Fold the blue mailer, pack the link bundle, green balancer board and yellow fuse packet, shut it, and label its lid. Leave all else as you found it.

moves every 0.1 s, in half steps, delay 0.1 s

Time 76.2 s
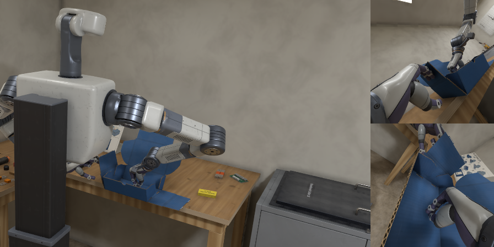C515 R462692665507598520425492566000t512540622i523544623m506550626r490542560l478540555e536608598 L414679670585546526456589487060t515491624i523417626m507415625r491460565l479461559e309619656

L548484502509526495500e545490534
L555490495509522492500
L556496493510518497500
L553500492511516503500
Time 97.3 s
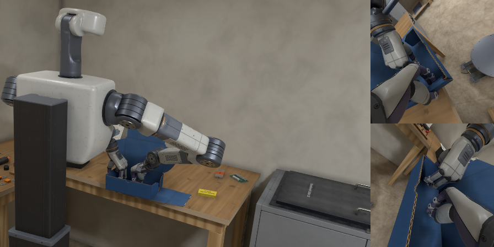C515 R463692667505598520420492559000t514546623i523546624m506550624r490543556l478542551e535617590 L433688669475595517409471529022t515468624i524432625m506431625r490460565l479461558e345614673

Rt504514493i499496498m499494497r500501498 Li498516495r500500497l501500497
Rt503505497i500501500m499498499r500501498l500501498 L503498501t503471486m499510496r499500497
Rt502499500i500504502m500502501l500500499 L501498502t503471486i499508497m499505498r499500497l500500498
Rt502500500i501504502m500502501r500499502l501499502 L501496502t503471486i499506498m500503499r500500497l500500498
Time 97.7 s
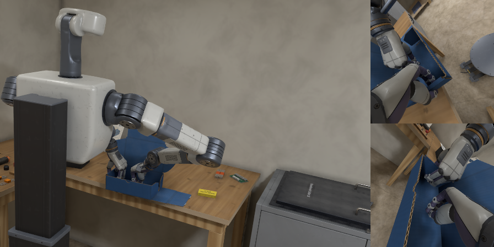C515 R464692667505598520420492559000t514543623i524546624m505551625r490544554l477543549e535617590 L432688669474595518409470529007t515464623i522442623m505443621r490458562l479461555e345614673

Rt502501499r500499504l501498504 L499496503m500502500r500500497l500500498
Rt502501499i502504501r500499505l501498504 L498494504r500499497l500499498
Rr500499504l501499503
Rm500499500l501499502 Lt503473487r500499498l500499499
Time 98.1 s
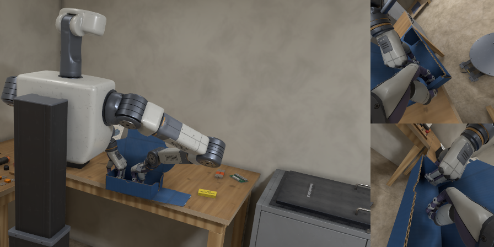C515 R464692667505598520420492559000t513542623i524546624m505552625r490542558l478541553e535617590 L432688670474595518409470529006t515462622i522441623m506441622r490455560l479460553e344614673

Lt503474488m500505498l500499499
L501498502r500501499
Ri502505502l500500501 Lt502476488i499509497r500501499l500499499
Ll500499499
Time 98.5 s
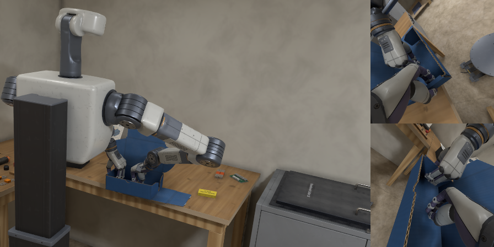C515 R464692667505598520420492559000t513542623i524546624m505551625r490542560l479540554e535617590 L431688670475595518409471529006t515460622i523440624m506440623r490455558l478459551e344614673

R504516495499506498500 L503498505500504500500t503473487i499513497m500510497r500501499
R504516495499510498500 L503498510500510500500
R503516494499514498500m500499499 L504498514500512500500
R502516492497514499500t502501499 L504500514500512500500t501472486i498513495r500501499
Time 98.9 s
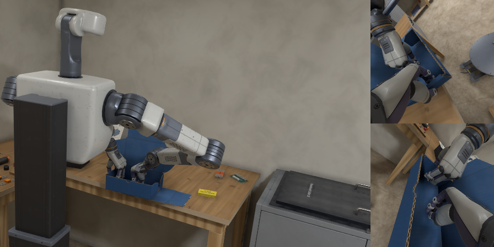C515 R464692668507598521423492564000t513542623i524547624m505551625r490542560l478540555e534619589 L432687671476595519410471534005t517460623i524440625m507441624r490456557l478458551e344613673

R501516490497514499500m501499499 L504500514501514502500
R501516490498514501500t501501499m501499500 L502500515501514502500
R501516490 L503500512
hold
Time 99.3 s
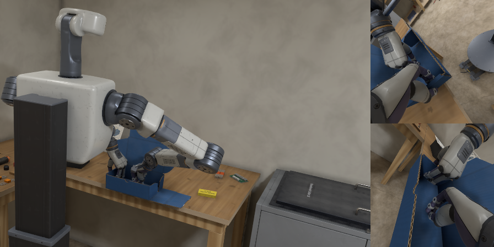C515 R464692667508598520429491570000t513541622i524546624m506551625r490542560l478540555e534622586 L432687673478595520413471541005t516460623i524440625m507441624r490456557l478458551e345613673

hold
L499498503494498490500
Rm500499499 L500494500489496477500t500476488i498511496m499508496r500500499
L499492498486494469500t500478490i498509497m499506497
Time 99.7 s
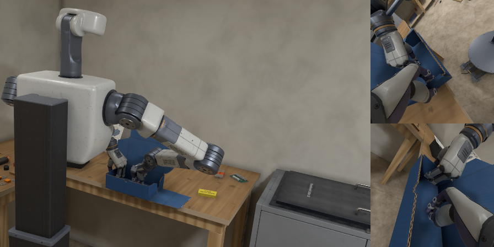C515 R464692667508598520429491570000t513541622i524546624m506551625r490542560l478540555e534622586 L432687673485597517411479541005t516461623i524441625m507441624r490456556l478458551e341614672

L501490497486494469500t500479491i499508497m499505498
L502496499488494475500t499480491i499506498m500503499
L503502501492496482500t499478490i500504498m500502499
Ri503506502 L501510502494498490500t499479491i500503499m500501500
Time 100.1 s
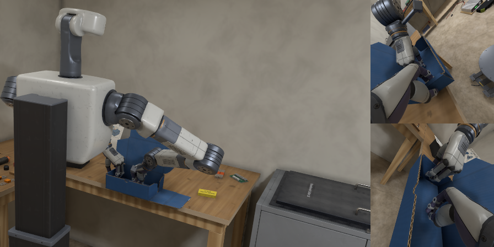C515 R464692667508598520429492570000t513541622i524546624m506551625r490542560l478540555e534622586 L433687672501600510408497539006t516464624i523444624m506443623r490456556l478458551e333617669

L501518502497498495500t499479491i500501499m500499500
L501526502
L501532502m500503498
L499532503t502478492i499504499
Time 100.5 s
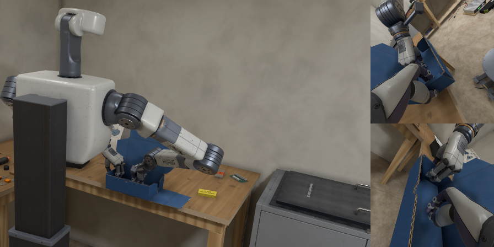C515 R464692666508598520429492570000t513541622i524547624m506551625r490542560l478540555e533622586 L433687672504599510408499539007t516465624i523444623m506443623r490456556l478458550e333618668

R503516498i502505502 Lt501480492i499503499m500502499
Lt501482494i499501500m500499501
L498530501t500487496
Lt500495499m500499500
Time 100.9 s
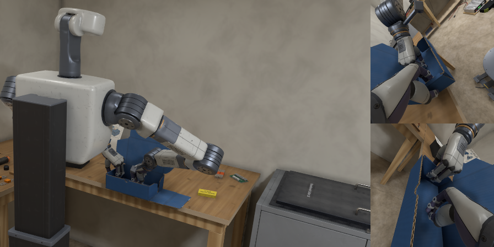C515 R464692666508598520429491570000t514541622i524547624m506551625r490542560l478540555e533622586 L433687672504599511408499539007t517466624i522445623m506444623r490456556l478458550e333618668

Lt500501500i501499500
L498528501t500502499i501496500m500497499r500500501
Lt500501499i501498500m500499500
Lr500500501
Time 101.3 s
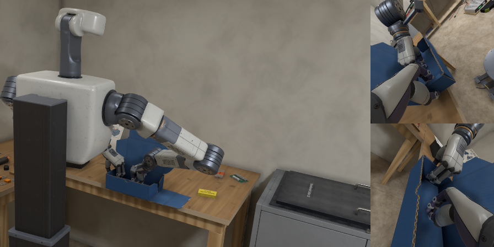C515 R464692666508598520429491570000t514541622i524547624m506551625r490542560l478540555e534622586 L434688672504599511408500539013t517470625i523443623m506442622r490457554l478458550e333619668

Lt500503500i500497501m500497501r500500503l500501501
Lt499502500i500494502m500494502r500501505l500501503
Lt498502500i500494502m500494502r500502511l501503504
Li500495501m500495502r500502511l501501506
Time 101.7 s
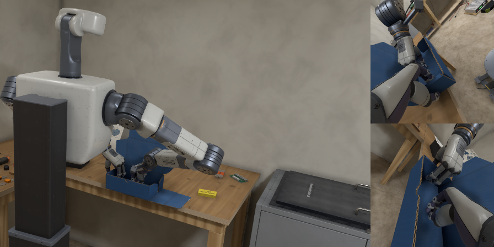C515 R464692666508598520429491570000t514541622i524547624m506551625r490542560l478540555e534622586 L434688672505599511408501538021t516473624i523437625m506437624r490457555l478460553e333619668

Lt499500500r500502515l501501503
Rt502502500i502504502 Lr499501515
Li500499500r499500514l501500502
Lr499499514
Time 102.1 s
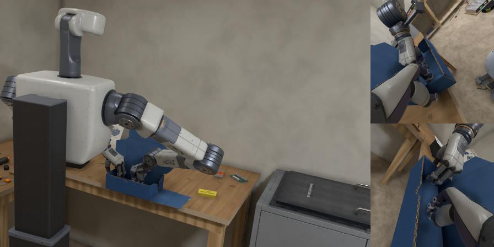C515 R464692666508598520429491570000t514541622i524546624m506551625r490542560l478540555e534622586 L434687672506599511408501538024t515473624i523434625m506434625r490461561l478461557e333619668

Lr500497514
Lr500498513l500500502
L494518501t500503500i500497500m500496500r500498514
R504514500t501502499 L494492501492502507500r499497514
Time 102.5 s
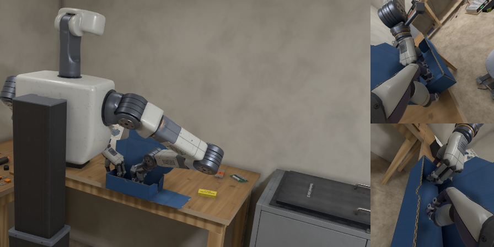C515 R464692666508598520429492570000t514541623i524546624m506551625r490542560l478540555e534622586 L434686672506599511407501538026t515474624i523433625m506433625r490461565l478461559e332618668

R504500500t501499499i502507502m500502500r500500501 L496470500t500502500
R503474498497498499500t501487501i504519504m500513502r500500502l501500502 L500454500r499496507
R503444498t501473502i504532504m500522502r500501503l500500502 L499446498r500500496e496468514
R501416497502496499500t500472501i501526501m500523500r500501503 L498448497r501502491
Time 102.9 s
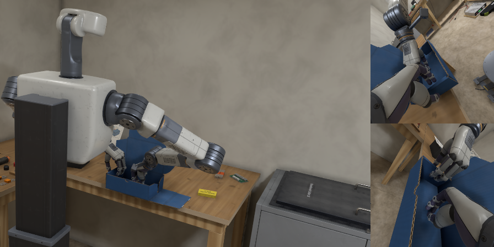C515 R464687666508598519428493569021t515528624i528565628m506563626r490542562l479540556e535619586 L433678672504600508408500539030t515476624i523431625m506430625r489458575l478461559e331614670

R514414487504498507500t500494500i499506498m500506499r500500502l500500502 L501456497500498500500t500495500i500504500m500504500r501502491
R537426476507504519500t500493499i497508497m500510499 L510466501502496499500
R568448462511514535500t500495500i497508499m500509500r500499501 L520478502502492499500t500495500i500504500m500504500
R592466448517520548500i498508499m500509500r500499501l500500501 L530486503502488496500t500496500i500504500m500504500r500500499
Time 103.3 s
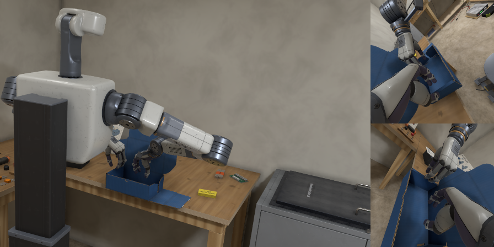C515 R470672662497597523432481571051t515513624i525580626m506579625r490542564l478540558e542609576 L435671672504600509407501536022t515471624i523435625m506434625r490460567l478461559e331611671

R601478439519522552500 L532492502503486494500t500496500i500504500m500504500
R592488439520524546500r500499501 L529500502503486494500t500496500i500504500m500504500
R582496445520526542500l501499501 L527504503504488495500t500496500i500504500m500504500
R566512431518524538500t500499501i499502500m500502500r500499501 L530514503504486495500t500496500i500504500m500504500
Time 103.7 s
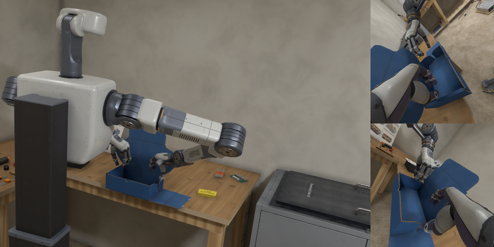C515 R486669652475589537451455575057t515510624i525583625m506582625r490541565l478540559e547594561 L440670673507599511404503528013t515467624i523439625m506439625r490460566l478461559e333612671

R555528417518524536500 L537522499504484495500t500496500i500505500m500504500
R542548401521526527500 L542536492504484495500t500496500i500505500m500504500
R523564394521528516500 L542544492505484497500t500496500i500505500m500504500
R505580390518530508500 L541556490505484497500t500496500i500505500m500505500
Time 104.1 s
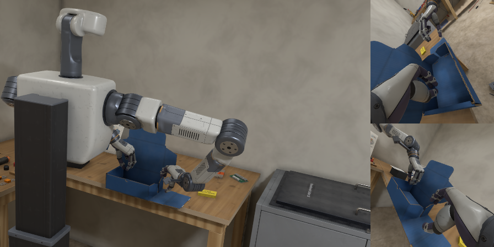C515 R496676633465575556478436573060t515509625i524584625m506584625r490540566l479539560e546590550 L449676672508598515402505517002t515462624i523446626m506444625r490460566l478461559e340619670

R493588388516530504500 L541560490505482497500t500496500i500504500m500505500
R488586408516528500500 L534556491505484497500t500498500i500502500m500501500
R485580435517528497500 L526546494503488498500t501489496i499506498m500504498r500500498l501500499
R484570472518526494500 L516536495t502478491i497512495m499510495r500500497l501500497
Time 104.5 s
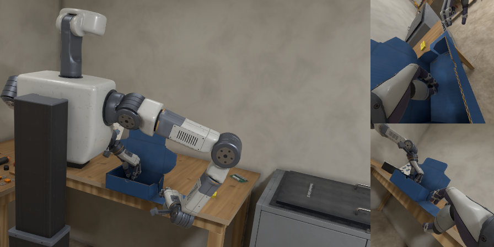C515 R495692615477568570493427568060t515509625i524584625m506584625r490540566l479539560e543606554 L456687671508598519400507507000t515458624i524449626m506448625r490460566l479461559e347628665

R482562501518524492500 L506528499t504468483i495517492m499515491r500500497
R483556522518522492500 L500524500t503478490i496512495m499510495r500500497l501500497
R482556525518522492500 L498522501t502488495i497507497m500505497r500500497l501500498
R487550529518520492500e450580525 L499520498t500499499i499502499m501500500r500500497l500500498
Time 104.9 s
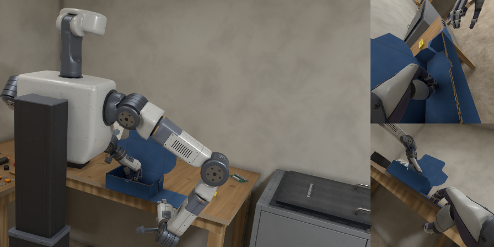C515 R492702617490560579499420560060t515509625i524584625m506584625r490540566l479539560e537620557 L456691671508598519400507506000t515453623i524450626m505451624r490460562l479461556e348630664

R494542534518518492500e452568526 L500516500t500501500i501501500m500498501r500500497l500500498
R506530550516512495500e463550528 L497518499t500500499l500499498
R517520564515506498500e473534530 Lr500499499l500499499
R519510556 Lt500498499r499498500l500499500
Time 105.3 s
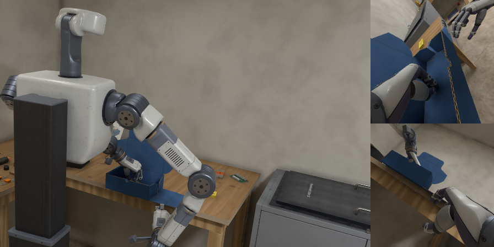C515 R493710626501549587501413549060t515509625i524584625m506584625r490540566l479539560e527635563 L457692671509598520400508506000t514458623i524452625m505449625r491460559l479460553e348631663

R511504531504500500500 L496518498i501498500l500500501
Lr500499501
Rm500501500 Lr500500501
Lt501491496i500500499m500503498l500500501
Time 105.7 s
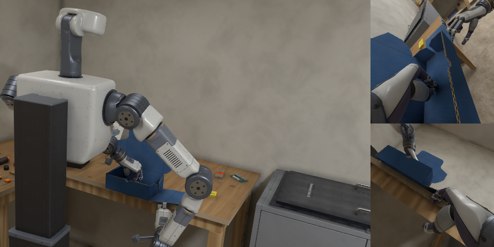C515 R494710630501547589501411547060t515509625i524584625m506583625r490540566l479539560e526637565 L457692671509598519400508506000t513458623i523453625m505449625r490458560l478460554e348631663

Rm500502500 Lt503479491i498506497m500509495
R501500502 Lt505469484i496511494m499514492r500499498l500499499
R501480502500498500500 Li496511493l501499498
R503448505500496500500 Li496510494r500499497
R505426509500490500500 Lr500499497l500499498
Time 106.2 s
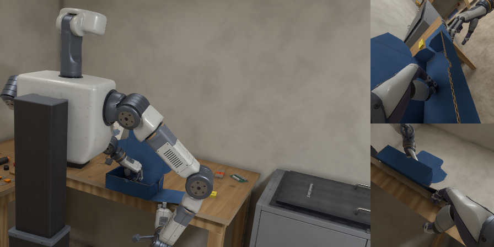C515 R494708630501547589500411546060t515509625i524584625m507584625r490540566l479539560e528633564 L458692670509598519401508506000t514454622i523454624m509449625r490458559l479459553e349631663

R507418512500480500500 Lt505472485i496512494m496515491
R508420514500472500500 Li495510495
R510422517500466500500e547418498 Lt505474485m496514491l500500499
R510432524498460501500m500499500 Lt504482491i500506497m499511494r500499498l500499498
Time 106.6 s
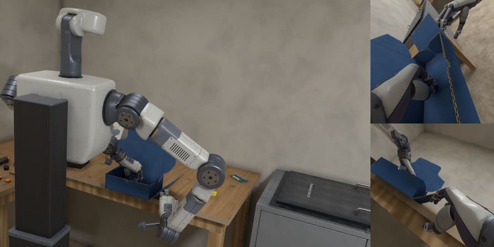C515 R495692632488547588494412546060t515509625i523583625m506585625r490540566l479539560e538618562 L457692670509598519400508506000t513452622i522454624m506448625r490457556l478458551e348631663

R510440533500456500500 Lt503491495i501502499m498506497
R503450537500458500500 Lt501499498i501498501m497502499r499499498l500499498
R497456539503460501500i501503500 Lt501504500i501494503m499500500r499500500l500501500
R486466539506466499500 Li502494503r500501502l501502502
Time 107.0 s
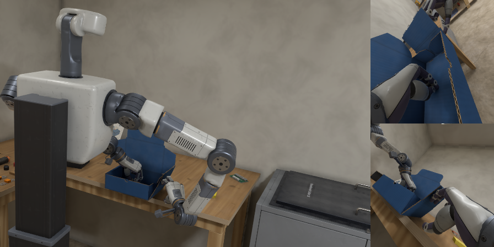C515 R495680638464547581481412543060t515509625i523583625m506584625r490540566l479539560e543608563 L457692670509598519400508506000t513454621i524455623m505448625r490456554l478457549e348631663

R476478537510474497500i501504500m500501500 Lt502502500r500502504l501502504
R462488538511482496500 Lr500501504
R455494538513488495500i500503500 Lt502501500r500501503l501501503
R455498533510490489500
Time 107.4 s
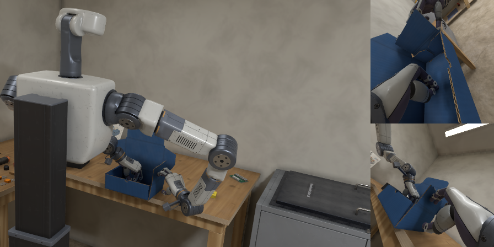C515 R489676645452543577472410533061t515509625i524585625m506585625r490540566l479539560e543609568 L457692670509598519400508506000t513457621i523456624m504447625r490458559l478459553e348631663

R462500529504490484500 Li503493502m501500500
R471500526496490477500i500501500 Lt502501500r500500501
R479502524487492470500i501500500m500499500e510468506 Li504492503
R485504518480494465500t501503500i500498500m500498500 Li504492503m500501500
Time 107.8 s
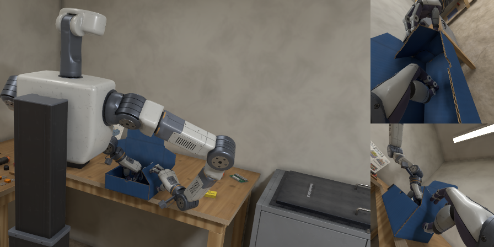C515 R483676649452545575462412528062t515509625i523586625m506585625r490540566l479539560e542609570 L457692670508598519400507506000t512457621i523456623m505447625r490458560l479460554e348631663

R489506513476494463500t501510499i500494500m500495499r500501498l500501498 Lt501500500
R491508508475494461500t501519498i499489500m500491499r500500497l501500497 Lt501501500
R492510507475496461500t501520497i499488499m500490498r500500497l501500497
R492510507473496462500t501510499i500493500m500496500r500500497l500500498
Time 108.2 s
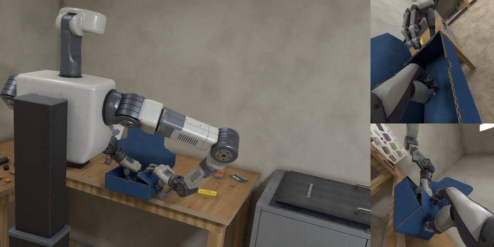C515 R481678652465569563438432539047t515518624i523582625m506578625r490540564l479539557e545600569 L457692671509598519400508506000t512458621i524456624m505448626r490458560l479460554e348631663

R492508510474496464500i500493499m500497500r500500497l500500498 Li504492503m500501499
R492508510473494465500t501502500i501496500m500500501r500501498l500501498
R493512511474492467500t501504500i500496500m500498500l500501499
R496514509476494468500t501505499m500498500 Lm500501500
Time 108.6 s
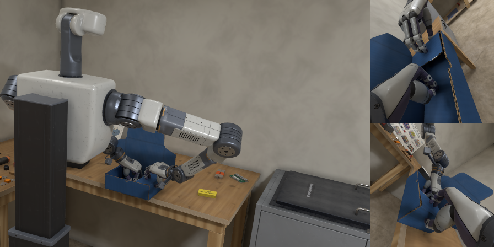C515 R480680652482586549423457547039t515521624i523576625m506574625r490540561l479540555e546595571 L457692671509598519400508506000t512458621i524456624m505448625r490458560l479460554e348631663

R500514507485496470500t501506499i500497500m500497500r500500501l500500501
R501514506490496471500m500497500 Lm501502500
R500514504495496473500i500497500 Lm501502499
R502514503497496471500r500500501
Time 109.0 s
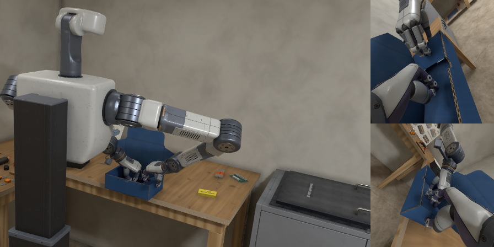C515 R480681653499592540414479547033t515524623i523573625m506571624r490541561l478540556e546595574 L457692671509598519400508506000t512458621i524456624m506448626r490458560l479460554e348631663

R504516502497496471500t500504500i500497500m500498500l501500501
R504516502492496475500e496514514
R503516501489496477500t499503500m500498500
R501516502482496481500t500503500i500496500m500498500
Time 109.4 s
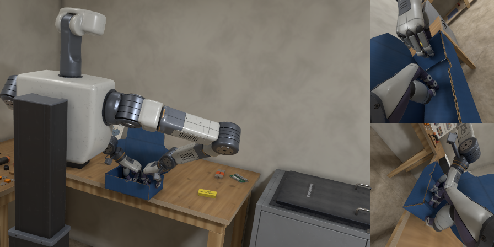C515 R481683653515592537411496545028t515527623i523571625m506569624r490541562l479540556e545598576 L457692671509598519400508506000t512458621i524456624m506448625r490458560l479460554e348631663

R502516503472496484500m500498500
R502516503464498486500t501503500m500497500
R500516504461500488500i500496500m500497500r500500499l500500499
R500516504462502490500t500503500r500501498l500500498
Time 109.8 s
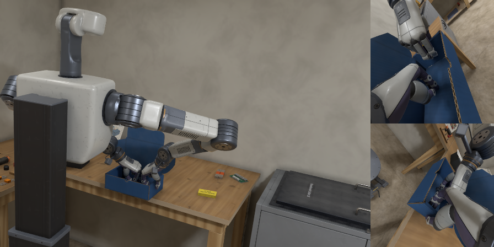C515 R481686652524595520410514542023t515530623i523569625m506567624r490541562l479540556e543596587 L457692671509598519400508506000t512458621i524456624m506448625r490458560l479460554e348631663

R500514504462502490500t500501500
R504514502469500490500t500505498i500497499m500496499
R504512500481500495500t501507498
R508510498t501509498
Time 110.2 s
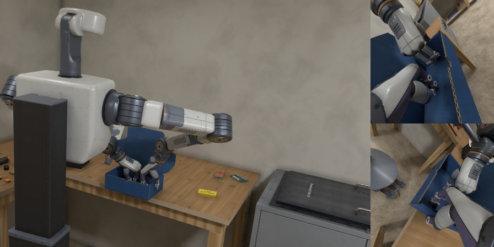C515 R481687653530595498412528537024t515528624i523567625m506567624r491541560l479540555e540594598 L457692671509598519400508506000t512458621i524455624m506448625r490458560l479460554e348631663

R510510494t500510498 L497516499
R512508493t500511497i500497499m500494499
R512508493t500511497i500495499
R511508496t501511497i500494499m500492498
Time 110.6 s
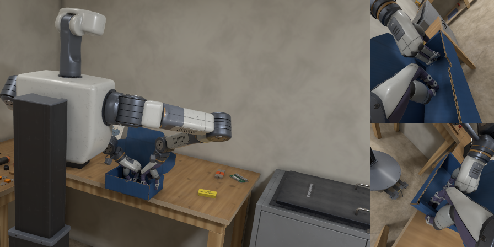C515 R481687652530595497412529537023t515530623i523568625m506568625r491541560l479540555e541594597 L457692671509598519400508506000t513458621i524455624m506448625r490458560l479460554e348631663

R513508495
Rt501512496i499493498m500490497
Rt500513496i499492498r499500499
R510508497t500514496m500489497
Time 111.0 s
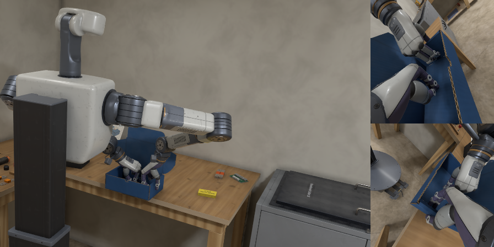C515 R482687652529596497412528537022t516531623i523567625m506568625r491541560l479540555e541594597 L457692670509598519400508506000t513458621i525454624m506448625r490458560l479460554e348631663

Rt501515495i500491498l500500499 Lt500499500
Rt501516494m500488496
Li502495501
R510506497t501518494i499490498m499487496r500501499l500501499
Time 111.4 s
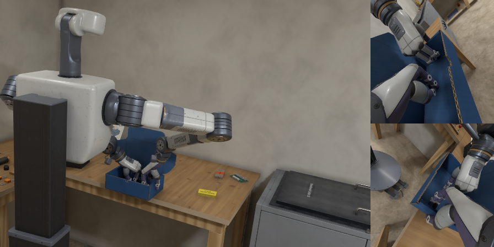C515 R482687652529596497412528537022t516531623i524567625m507568625r490541560l478540554e541594596 L457692670509598519400508506000t513458621i525454624m506448625r490458560l479460554e348631663

R510502497
R511502496t501520493i498489497m499486495r500501499 Li502495502
R510500497i498487496m500485494r500500499
R508498498t501520492m500484494l501500499
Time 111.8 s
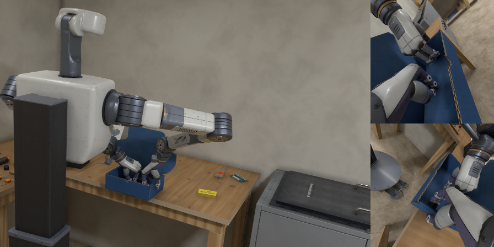C515 R483686651530595497412529537018t516534623i523567625m506568625r490542559l478541553e541594596 L457692670509598519401508506000t513458621i524454624m506448625r490458560l479460554e348631663

R506496499t502520492i499485496m499483494r500500499
Rt502520492r500501499
Rt502517493m499489496r500501499 Lt500498500
Rt502514495i499491498m500490497r500501498l500501499 Li502496501
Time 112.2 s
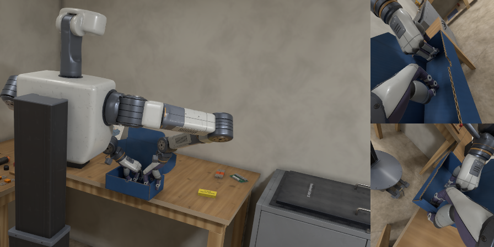C515 R484686651530595496412529537006t515539622i523560624m505560623r490543557l479541552e541594595 L457692670509598519400508506000t513458621i524454624m506448625r490458560l479460554e348631663

Rt502513495i499492498m500491497
Rt502515494i499491497m500490496 Li501496501
R500498500504500507500t501513495i499492498m500491497
R500496500509500520500
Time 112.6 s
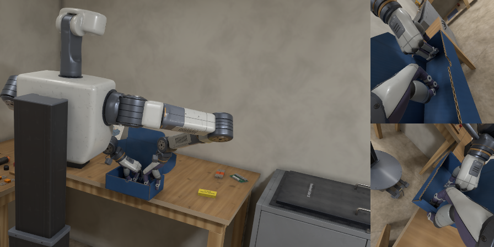C515 R484686651529596497411528537006t515539622i523560624m506559624r490543556l478542551e542594595 L457692670509598519400508506000t512458622i524455624m506448625r490458560l479460554e348631663

R501496497514498531500t501511496i500493498m500492497
R501498497513498534500i500495498m500493497
R499502498512498528500t501512496i500494498
R497506499508500521500
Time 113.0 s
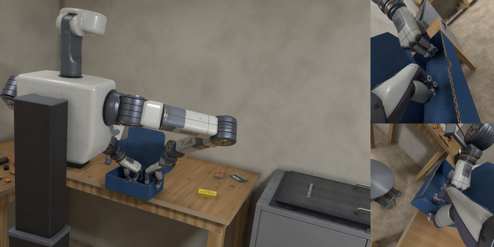C515 R483686651511599505408508538005t515538623i523558624m507558624r490543556l478542551e544594587 L457692670509598519400508506000t512458622i523455624m506448625r490458560l479460554e348631663

R498512501505500513500t502514495m499493497
R498520501t502517494i499495498m499493497
R497528499t503519493i499495498m499493497e495508512
R497534499t503518494
